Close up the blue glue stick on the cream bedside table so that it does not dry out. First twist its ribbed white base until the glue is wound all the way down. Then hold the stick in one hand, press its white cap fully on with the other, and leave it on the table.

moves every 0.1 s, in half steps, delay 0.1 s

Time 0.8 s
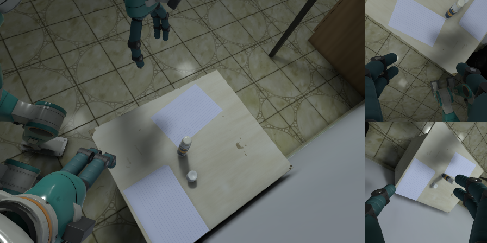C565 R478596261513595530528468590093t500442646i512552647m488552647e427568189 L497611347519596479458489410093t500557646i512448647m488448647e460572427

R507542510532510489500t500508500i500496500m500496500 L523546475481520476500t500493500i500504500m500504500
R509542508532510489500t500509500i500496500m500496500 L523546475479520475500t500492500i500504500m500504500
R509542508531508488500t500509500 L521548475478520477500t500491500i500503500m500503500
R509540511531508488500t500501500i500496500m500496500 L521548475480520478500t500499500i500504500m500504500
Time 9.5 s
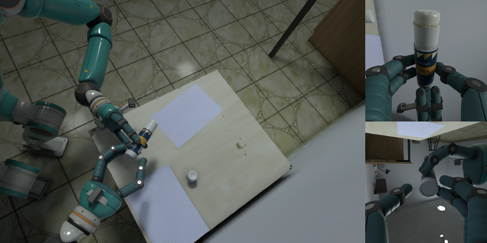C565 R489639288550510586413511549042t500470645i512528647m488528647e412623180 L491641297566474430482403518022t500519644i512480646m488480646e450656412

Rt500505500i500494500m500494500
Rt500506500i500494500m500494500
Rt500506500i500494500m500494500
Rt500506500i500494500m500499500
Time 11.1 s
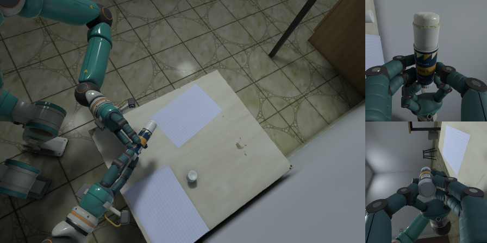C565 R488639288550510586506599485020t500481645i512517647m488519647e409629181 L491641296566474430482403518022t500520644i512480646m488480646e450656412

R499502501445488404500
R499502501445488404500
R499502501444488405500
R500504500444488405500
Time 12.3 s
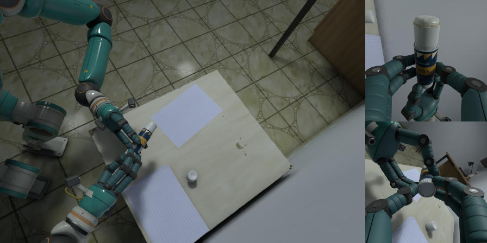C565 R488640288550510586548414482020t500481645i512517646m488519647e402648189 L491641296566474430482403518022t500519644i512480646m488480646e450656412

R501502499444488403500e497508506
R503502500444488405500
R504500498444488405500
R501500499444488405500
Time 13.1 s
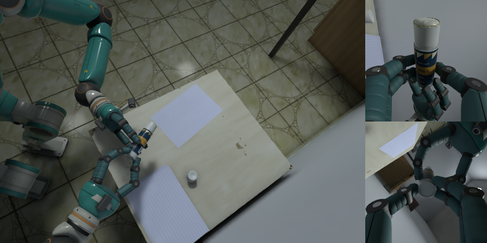C565 R488640287550510586424457549020t500481645i512517646m488519647e401653193 L491641296566474430482403518022t500520644i512480646m488480646e450656412

Rt500514495i500488496m500487496
Rt500516494i500487495m500485495
Rt500510496i500491497m500490497
Rt500504499i500497499m500497499
Rt500499500i500501500m500501500
Rt500498500i500502500m500502500
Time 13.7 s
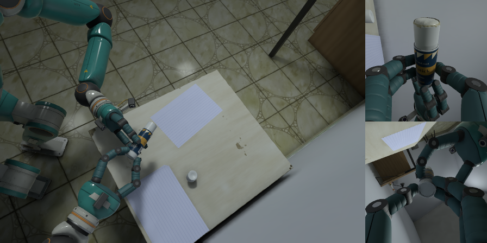C565 R488640287550510586420467550023t500479645i512519647m488520647e401653193 L491641297566474430482403518022t500520644i512480646m488480646e450656412

Rt500497500i500503500m500503500
Rt500496500i500504500m500504500
Rt500495500i500508500m500506500
Rt500496500i500506500
Rt500497500m500503500
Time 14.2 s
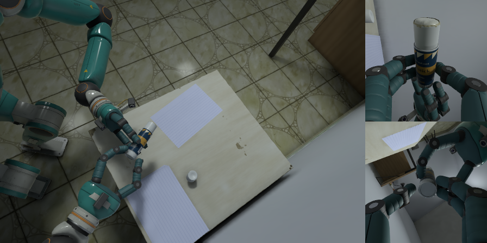C565 R488640287550510586420467550033t500474645i512524647m488525647e401653193 L491641296566474430482403518022t500520644i512480646m488480646e450656412

Ri500501500
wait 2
R500500500504500507500
R500500500524504539500e503492494
R500500500543510574500
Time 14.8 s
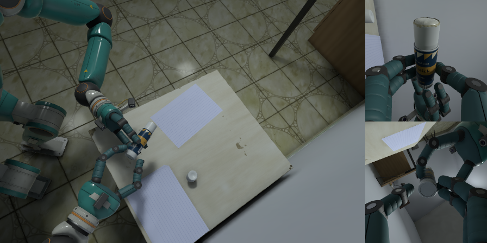C565 R488640287550510586421465550037t500472645i512527647m488527647e401653193 L491641297566474430482403518022t500520644i512480646m488480646e450656412

R500502500552512591500
R499502501555512593500
R499500501555512593500
R499500501555512593500
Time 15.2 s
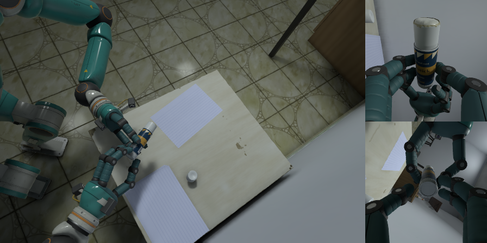C565 R488640287550510586455418535037t500472645i512527647m488527647e401651192 L491641297566474430482403518022t500520644i512480646m488480646e450656412

R499500501555512593500
R499500501555512593500e505484489 Lt500474488i500523490
R497500500554512595500
R499498499555512593500
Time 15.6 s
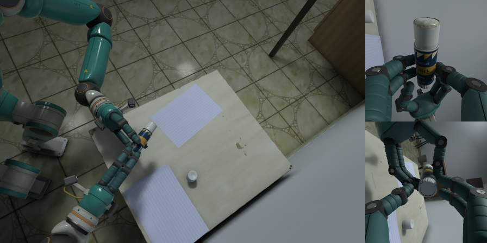C565 R488640288550510586532405492037t500472645i512527647m488527647e402649190 L491641297566474430482403518022t500520644i512480646m488480646e450656412

R500498500555512593500
R499498501556512595500e507482490
R500498500555512593500
R500498500555512593500
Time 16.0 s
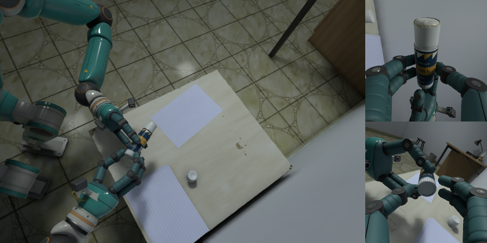C565 R487640288550510586580458458037t500472645i512527647m488527647e403646188 L491641297566474430482403518022t500520644i512481646m488480646e451656412

R500498500555512593500e508476488
R500498500555512593500
R500498500555512593500e512470487
R500500500556512595500
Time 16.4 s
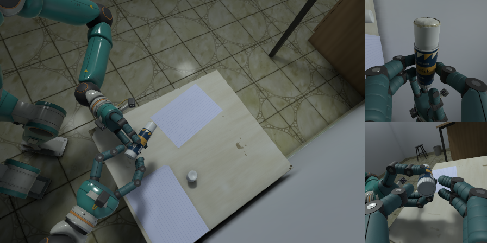C565 R487640288550510586579536450037t500472645i512527647m488527647e405641185 L491641297566474430482403518022t500520644i512481646m488480646e450656412

R501498499555512593500e514464485
R501498499555512593500
R503498500555512593500
R503500500555512593500
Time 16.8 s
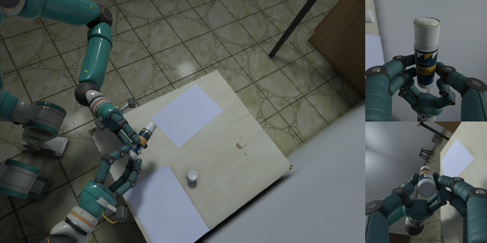C565 R488639288550510586527592474037t500472645i512527647m488527647e407633182 L491641297566474430482403518022t500520644i512481646m488480646e451656412

R503500497555512593500
R501500499555510593500
R501502499555510593500
R501502499551510586500
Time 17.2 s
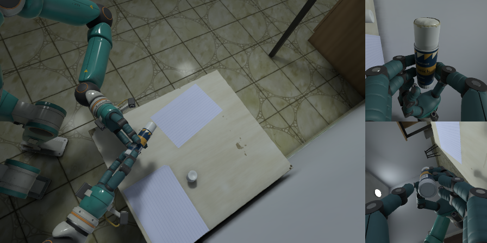C565 R488639288550510586467594509037t500472645i512527647m488527647e410628181 L491641297566474430482403518022t500520644i512481646m488480646e451656412

R500500500531508554500
hold
hold
hold
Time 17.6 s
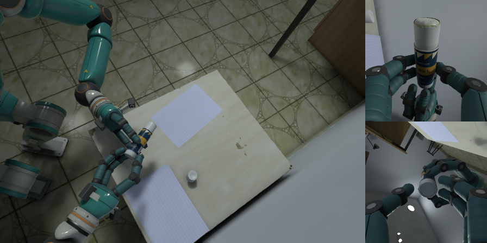C565 R488640288550510586428559535037t500472645i512527647m488527647e411626180 L491641297566474430482403518022t500520644i512481646m488480646e451656412

Rt500505500i500495500m500494500
R501500499
Rt500505500i500495500m500494500
Rt500505500i500495500m500494500
Rt500505500i500495500m500499499
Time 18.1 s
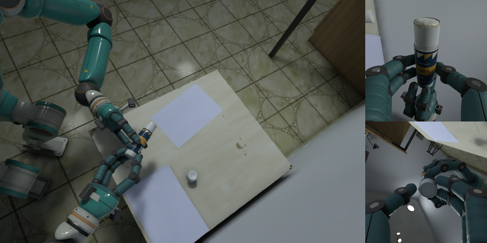C565 R488640287550510586428560535028t500477645i512522647m488522647e411626180 L491641297566474430482403518022t500520645i512481646m488480646e451656412

Rt500505500i500495500m500500499
Rt500501500i500499500m500498499
Rt500506498i500495498m500492498
Rt500511496i500491497m500487497
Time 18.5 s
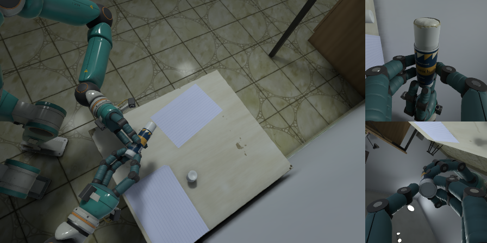C565 R488640287550510586428560535023t500481646i512519647m488522647e411626180 L491641297566474430482403518022t500520645i512481646m488480646e451656412

Rt500512495i500490496
hold
Ri500490497m500488497
Rt500512495m500488496
